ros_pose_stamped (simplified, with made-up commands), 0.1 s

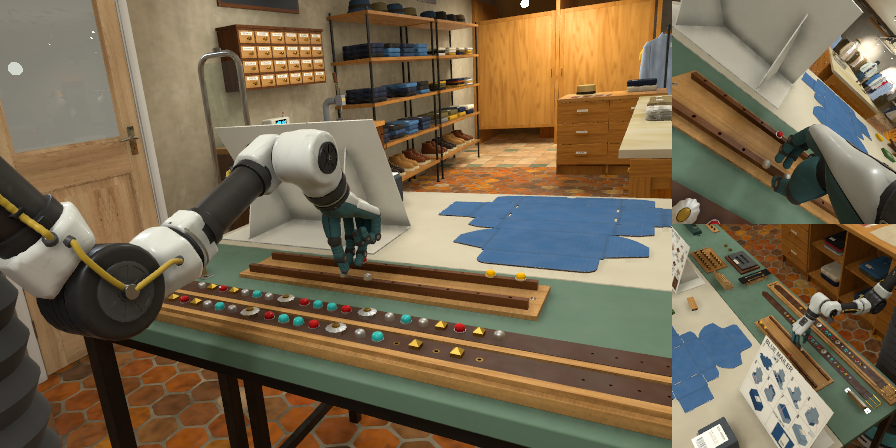R 571 -279 54, 2 0 -100, 100 2 2, 16, tips 15 31 125, 24 63 125, 6 62 126, -10 40 66, -22 39 59. Base. Camera -109 -705 343, 81 53 -27, 52 -85 -10
pose: {position: {x: 0.5714, y: -0.2786, z: 0.0536}, orientation: {x: 0.702, y: 0.713, z: 0.009, w: 0.007}}
gripper: {position: 0.0165}
thumb: {thumb_x: 0.0147, thumb_y: 0.0312, thumb_z: 0.1248}
index: {index_x: 0.0240, index_y: 0.0628, index_z: 0.1252}
middle: {middle_x: 0.0061, middle_y: 0.0625, middle_z: 0.1258}
ring: {ring_x: -0.0096, ring_y: 0.0402, ring_z: 0.0657}
little: {little_x: -0.0215, little_y: 0.0393, little_z: 0.0591}
base: {forward: 0.0000, left: 0.0000, turn_left: 0.000}

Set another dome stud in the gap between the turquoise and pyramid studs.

pose: {position: {x: 0.5785, y: -0.2736, z: 0.0513}, orientation: {x: 0.704, y: 0.710, z: 0.010, w: 0.013}}
gripper: {position: 0.0167}
thumb: {thumb_x: 0.0147, thumb_y: 0.0310, thumb_z: 0.1248}
index: {index_x: 0.0240, index_y: 0.0629, index_z: 0.1252}
middle: {middle_x: 0.0060, middle_y: 0.0626, middle_z: 0.1258}
ring: {ring_x: -0.0096, ring_y: 0.0399, ring_z: 0.0656}
little: {little_x: -0.0212, little_y: 0.0395, little_z: 0.0586}
